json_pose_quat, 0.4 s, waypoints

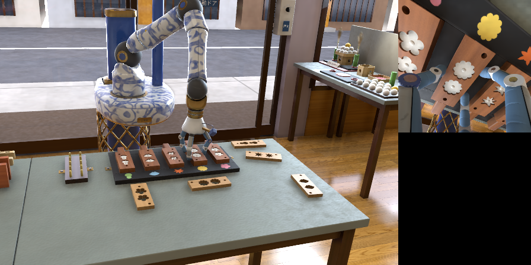R 436 181 38, -4 -1 -100, 0 -100 1, 63, tips 0 -44 147, 31 19 146, -32 19 146. Base. Camera 1715 -233 664, -88 30 -37, 30 95 5
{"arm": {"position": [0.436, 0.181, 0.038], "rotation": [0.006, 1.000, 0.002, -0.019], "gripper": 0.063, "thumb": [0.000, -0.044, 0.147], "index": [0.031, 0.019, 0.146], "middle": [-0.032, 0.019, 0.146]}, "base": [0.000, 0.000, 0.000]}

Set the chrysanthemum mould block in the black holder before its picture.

{"arm": {"position": [0.435, 0.180, 0.033], "rotation": [-0.002, 1.000, 0.002, -0.011], "gripper": 0.048, "thumb": [0.000, -0.030, 0.144], "index": [0.029, 0.011, 0.145], "middle": [-0.030, 0.011, 0.145]}}
